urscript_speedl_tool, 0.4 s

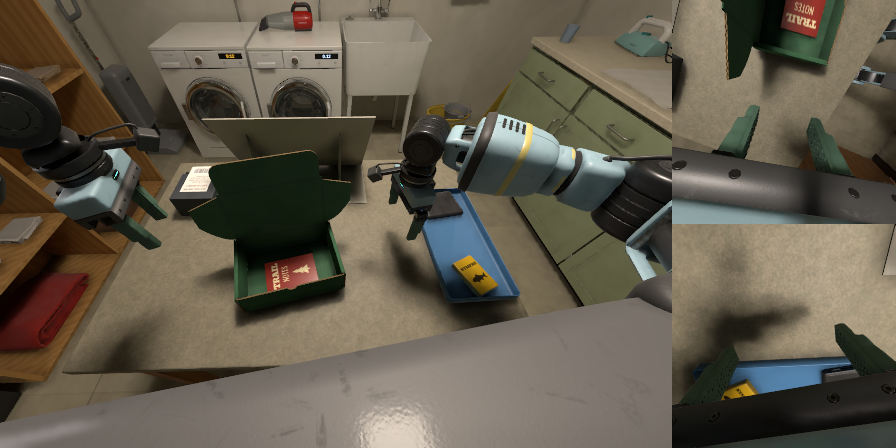R 162 464 392, -1 100 -1, -22 1 97, 108. L -305 329 255, 14 99 1, 26 -2 -97, 54. Base. Head -10 52. Camera 576, 0 78 62, 100 0 0

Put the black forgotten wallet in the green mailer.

speedl(in_tool([-0.238, 0.111, 0.001, 0.01, 0.01, 0.03]), a=5) # right
rq_move(6) # right
speedl(in_tool([0.000, 0.000, 0.000, 0.00, 0.00, 0.00]), a=5) # left
rq_move(130) # left
set_base([0.000, 0.000, 0.000])
set_head([0.00, 0.00])
